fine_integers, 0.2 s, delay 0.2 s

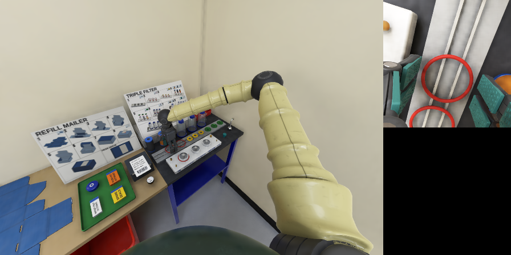R 720 -52 846, 0 0 -100, 93 37 0, 76. Base. Head -16 39. Camera 133 -25 1466, 75 -22 -63, -28 -96 0
72047,-5209,84556,-17599,-26003,34,7578,0,0,0,-2860,6790

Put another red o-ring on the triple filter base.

72005,-5225,83458,-17615,-26018,-1,7577,-10,0,-7,-2856,6790
